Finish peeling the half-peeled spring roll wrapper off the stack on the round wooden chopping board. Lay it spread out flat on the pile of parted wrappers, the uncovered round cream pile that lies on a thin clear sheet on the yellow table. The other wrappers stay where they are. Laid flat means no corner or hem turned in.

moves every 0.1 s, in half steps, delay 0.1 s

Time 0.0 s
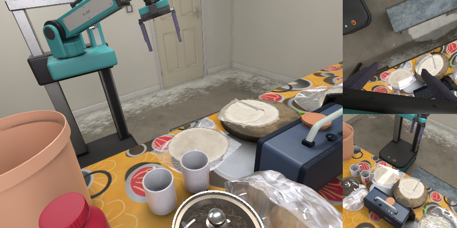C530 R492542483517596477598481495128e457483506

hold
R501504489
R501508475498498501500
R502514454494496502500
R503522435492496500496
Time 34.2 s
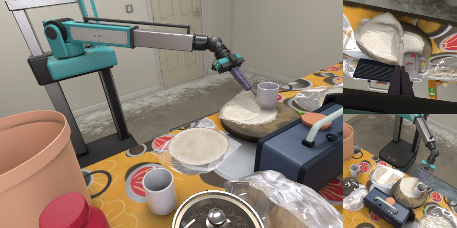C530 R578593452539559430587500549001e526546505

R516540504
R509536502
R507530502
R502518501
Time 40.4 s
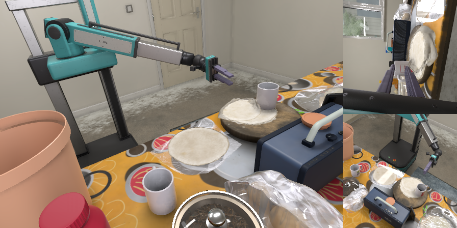C530 R564588473544513411501599516029e510570535

R489502505492496508500
hold
hold
R500500500500500500500
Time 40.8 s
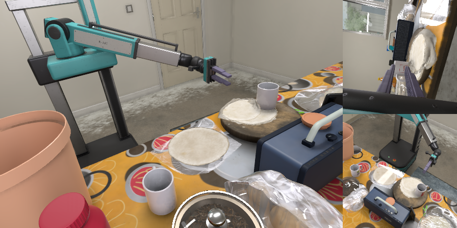C530 R562589474546511412495599510029e506572536

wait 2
R500504500
R499518498e500518500
R499534498e500534500
R500548500e498550501
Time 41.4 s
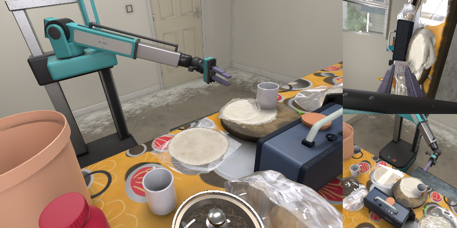C530 R562589474546511412495599510029e506573536

R500552500e498554501
R500554500e500554500
R500548500e500548500
R500538500e499540498
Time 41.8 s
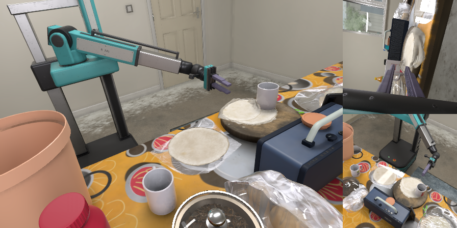C530 R562599474546511412495599510029e506584536

R500522500
Re500508500
hold
hold
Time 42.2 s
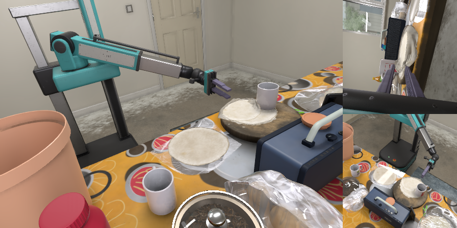C530 R562606474546511412495599510029e506589536

hold
R499510498
R498518494
R498524492
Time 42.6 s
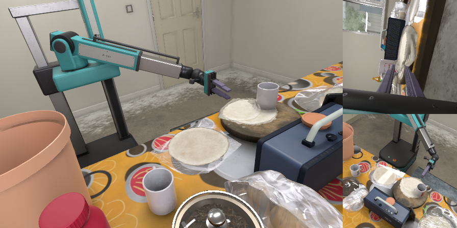C530 R562607474546511412495599510029e506590536

R500524492
R502524491
R502520491
R500512494
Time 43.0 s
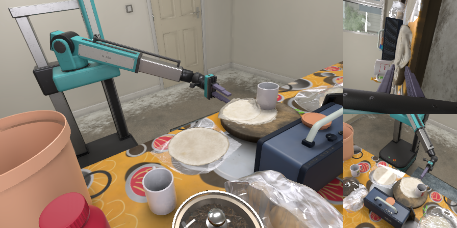C530 R562612472546511412495599510029e506594534

hold
hold
R506500490
R511500480
R514500477
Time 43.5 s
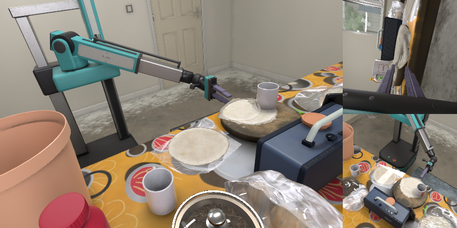C530 R562613472546511412495599510029e507596533

R513498480
R507492488
R502484493
R501478498
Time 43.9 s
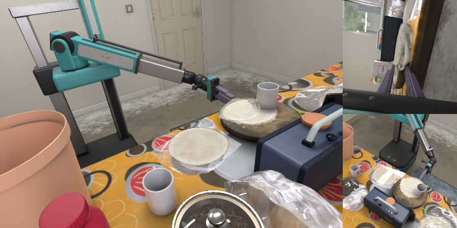C530 R564613467546511412495599510029e509595529

R502476499
R500476500
R500478500
R502478499
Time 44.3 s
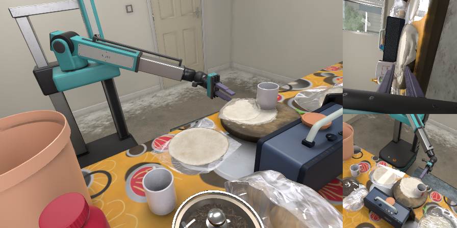C530 R564608467546511412495599510029e509591529

R502480499
R500486500
R500494500
hold
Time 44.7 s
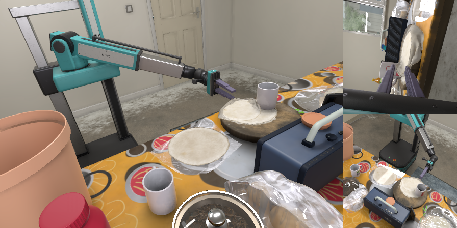C530 R565604467546511412495599510029e509588529

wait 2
R498498501
R499494502
R499490504
R500490506500500500497
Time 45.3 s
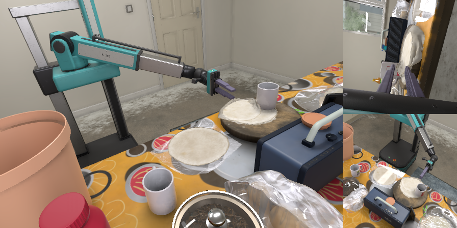C530 R565603467546511412495599510029e509587529

R500488506505500496500
R501484504512502492494
R502482501518504491500
R506480500522506490496
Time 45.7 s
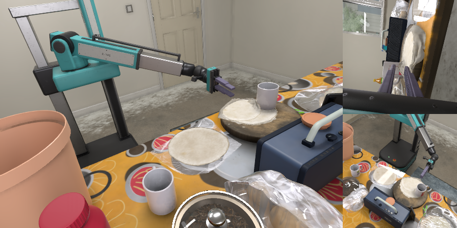C530 R564601468546514412497599514023e509583530

R508482498523506487500
R510482497525506487496
R511486495527506486500
R512486492529506486496
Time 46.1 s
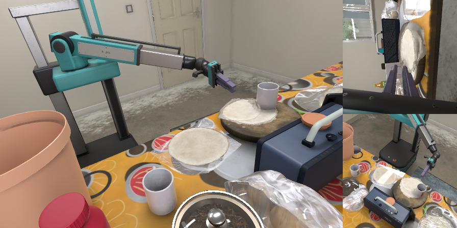C530 R566597468544524413507595530015e511574529

R511488489531506483500
R511488489533506483497
R513492488533508483500
R513492488533508483500
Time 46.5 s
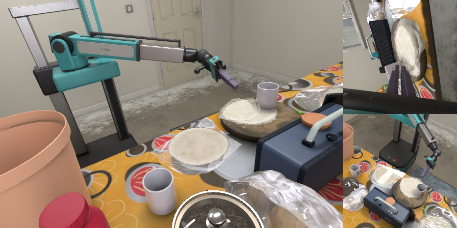C530 R568595466543538418519585549007e514563525

R513496488534508482500
R513496486534506482493
R513500486534506482500
R512500484534508482500
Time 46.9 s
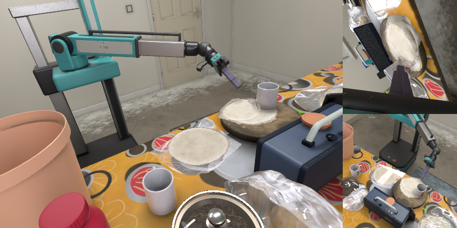C530 R571594463545551427532567567000e515554517

R511502487533508483500
R510502485533508483500
R511504487533506483500
R510506485531506483500
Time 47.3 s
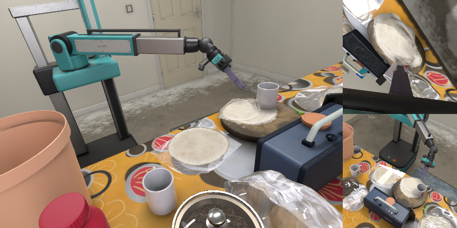C530 R574594460548562438544545578000e515548508

R509510487529506484500
R509510487529506486500
R507512490527506486500
R507512488523506487500
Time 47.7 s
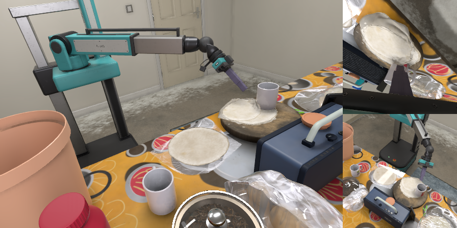C530 R576596458553568449552521583000e514546499

R506514490520504490500
R506512492516502491500
R505512495512502492500
R503512497507502496500
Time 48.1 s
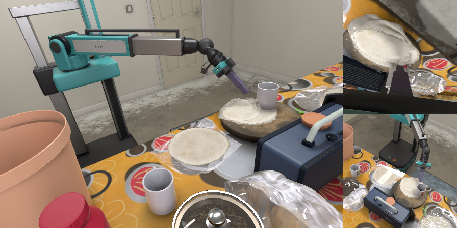C530 R577598455557570458556504583000e513547491

R501510498
R501508498502500499500
hold
R500502500
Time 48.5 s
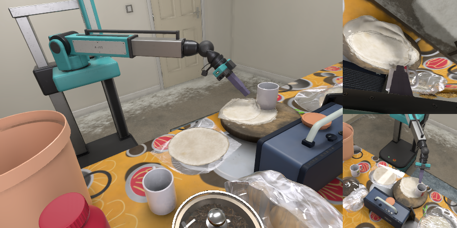C530 R577600455558571460556500583000e513548490

hold
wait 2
R499510498
R499520498
R499524498
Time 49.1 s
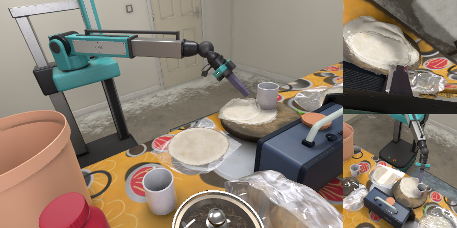C530 R577601455558571460556500583000e513549490

R502524499
R502524501
R504524505
R507516510
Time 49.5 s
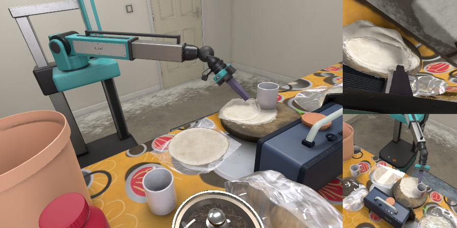C530 R578606455558571460556500583000e513554489

R511506518
R512500521
R512500521
R514500521
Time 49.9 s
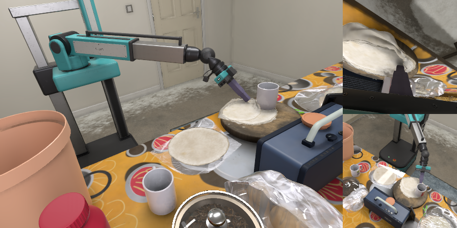C530 R580609458558571460556500583000e515555492

R514500521
R512500521
R512500520
hold
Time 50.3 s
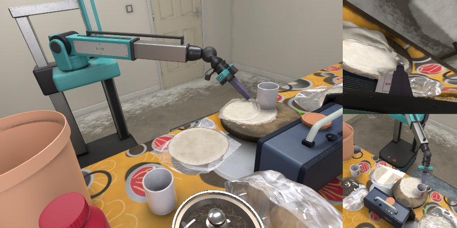C530 R582609462558571460556500583000e517556496

R503500503
hold
hold
R498486499
R495472497
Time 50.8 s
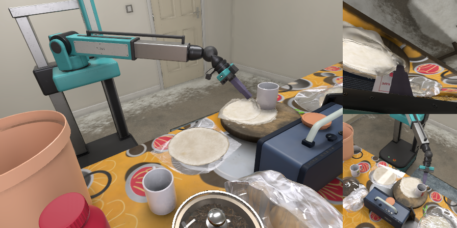C530 R583609464558571460556500583000e518556497

R490466493
R487468489
R484472486
R484474486
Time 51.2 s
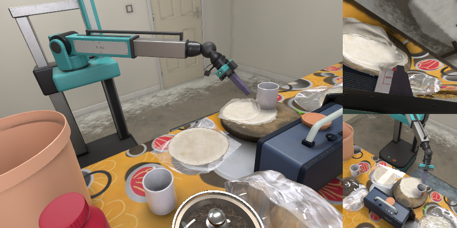C530 R581603462558571460556500583000e516550496

R489484491
hold
hold
hold
R501500496493508496500
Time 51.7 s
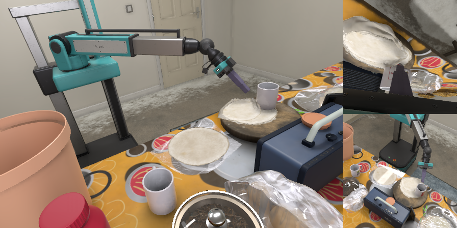C530 R579599461558571460556500583000e514547495

R502500493487516491510
R503500495483520490508
R502498493480522489511
R502496491480524487500
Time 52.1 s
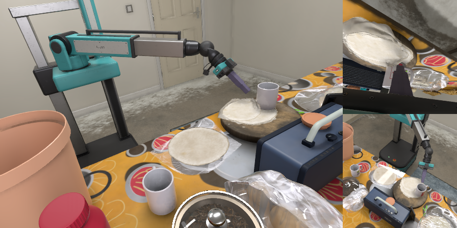C530 R579599460557565450563503577000e515551500

R502498493479526485517
R504500491477526486500
R506500490477526486504
R506500490477528486500
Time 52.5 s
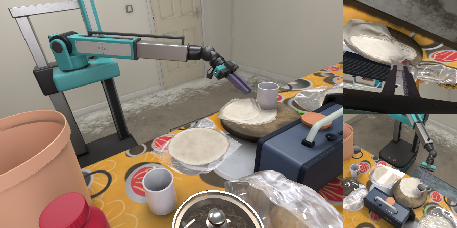C530 R580599458552550431577507564017e519559510

R504500493475528484500
R504502491475528486500
R504502491477526486500
R502504491477526486500
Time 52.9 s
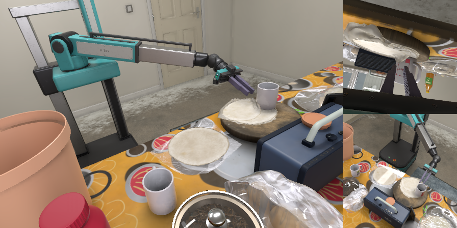C530 R581599456542532415588508546021e528571518

R503504495477526486503
R503502497480524487500
R501502496480524487500
R501502496482522488500
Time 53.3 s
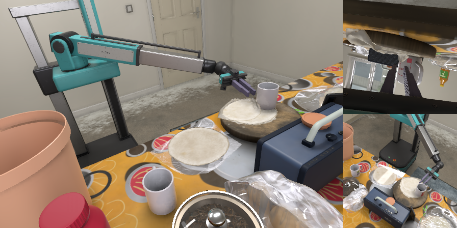C530 R582600455527515405596505528021e538583523

R501502498485518490500
R500500500490512494500
R500500500
hold
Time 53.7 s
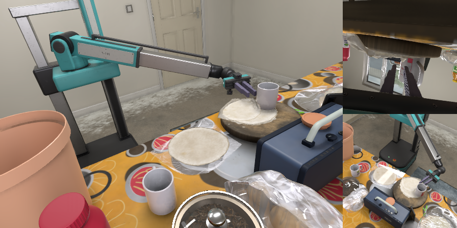C530 R582600454516503401599500516021e547591525

hold
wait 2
R504502493500500500496
R509506487
R507506488
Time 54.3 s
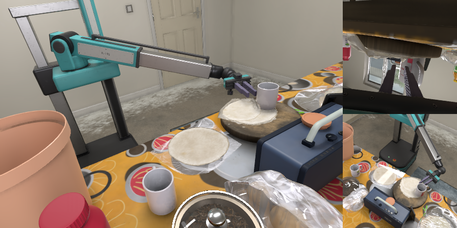C530 R582600454515502401599500515024e548591524

hold
hold
hold
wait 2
R500504500e498506501
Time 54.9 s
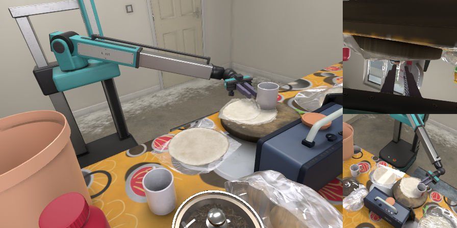C530 R583601452515502401599500515020e549592523

R500518500e498516501
R500532500e498530501
R500536500e498536501
R500528500e500528500
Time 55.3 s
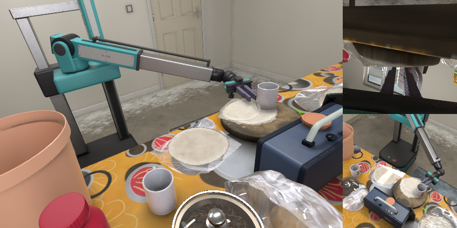C530 R583606452515502401599500515020e548595523

Re500514500
hold
hold
R500500500500498500480
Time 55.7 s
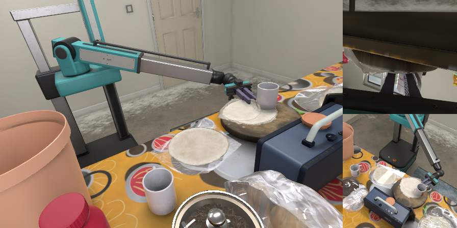C530 R583608452515502401599500515020e548599523

hold
hold
hold
hold
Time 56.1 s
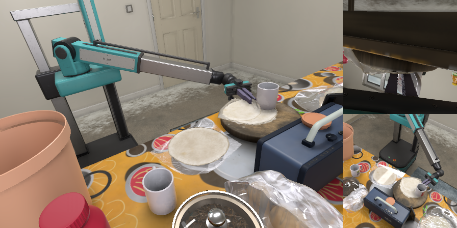C530 R583608452516502401599500516002e548599523

hold
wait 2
R496490499
R489480497
R482472495502500499500
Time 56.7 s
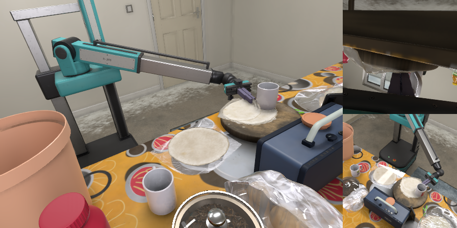C530 R582607452516502401599500516002e547598523

R478472496
R476476496
R476480496
hold
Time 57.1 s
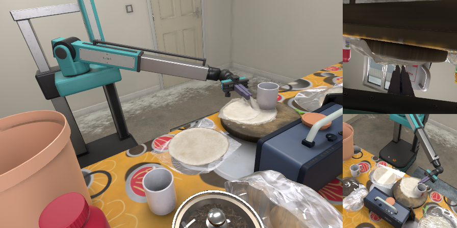C530 R578601451516503401599500516002e543593522

R496496499
hold
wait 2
R500500500500500500512
R499504498
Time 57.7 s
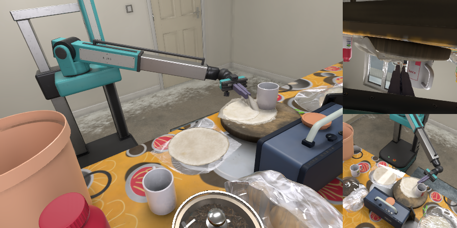C530 R577601451516503401599500516002e541592522

R499512498502500499500
R499522496504500501500
R499528490504500501500
R501526483504500501500
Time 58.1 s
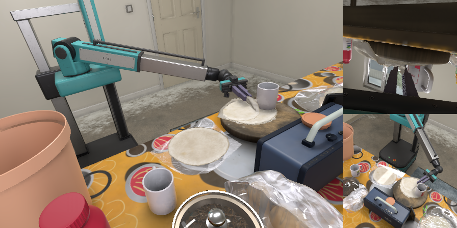C530 R576604451516505401599500516014e541593522

R503516487
R501506496
hold
hold
hold
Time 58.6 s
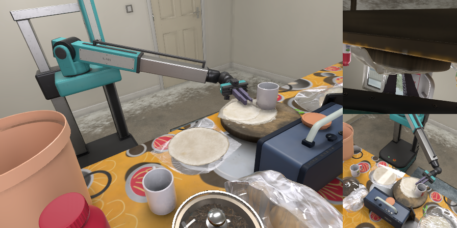C530 R577607449516506401599500516014e542595519

R504500493500498500500
R508502483500494500500
R510502476498490501500
R508502477498490501500
R506500478500494500497
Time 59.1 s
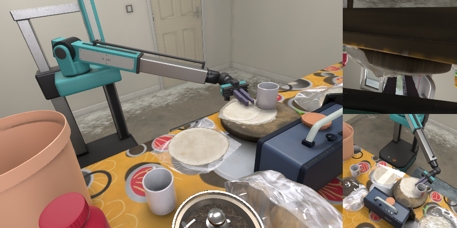C530 R578607446520506402598500520014e540595517

R506500476
R508500475
R508502475500500500509
R506500478
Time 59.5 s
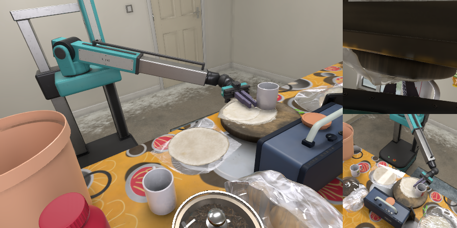C530 R579607441522506403598500522011e540596512

R504500478
R503500487
hold
R500500500
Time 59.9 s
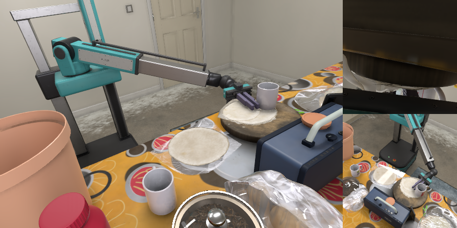C530 R580607437522506403598500522013e541596508

hold
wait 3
R501502502498500499500
R500502506495500497500
R500504506493500498500
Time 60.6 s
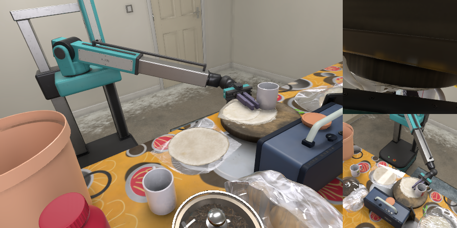C530 R580607437522505403598500522013e541596508

R499506504
hold
hold
R498504501500500500493
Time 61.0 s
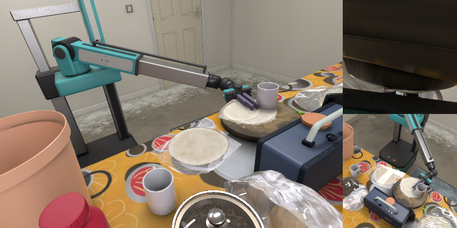C530 R580608438522502402598500522013e541599509

R498502501498500501493
R500502500498500501493
hold
hold
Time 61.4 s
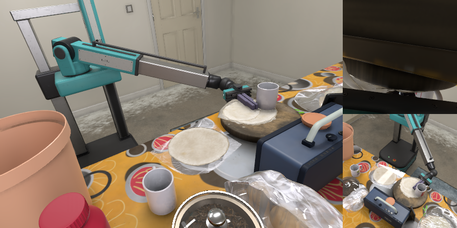C530 R580608438522501402598500522004e541599509

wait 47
R496494499
R491484498
R489478497
R488474495
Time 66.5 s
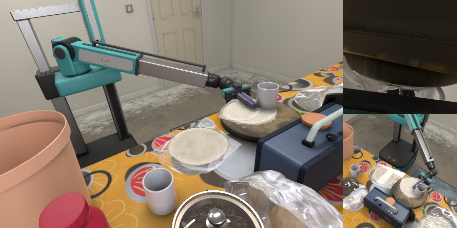C530 R579606438522502402598500522003e540598509

R488474495
R489476497
R491486498
hold
